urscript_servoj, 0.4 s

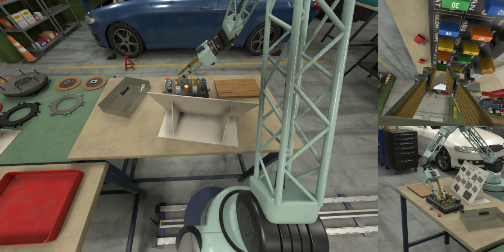R joints 2 41 100 60 60 -134, 820 223 92, 0 76 -65, -100 0 0, 29. Torso joints 24. Camera 52 207 583, 58 -3 -82, -4 -100 0
servoj([0.0423, 0.7173, 1.7501, 1.0539, 1.0556, -2.3451])
rq_move(213)
set_torso([0.024])

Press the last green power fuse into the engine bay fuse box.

servoj([0.0552, 0.7151, 1.7463, 1.0290, 1.0537, -2.3357])
rq_move(227)
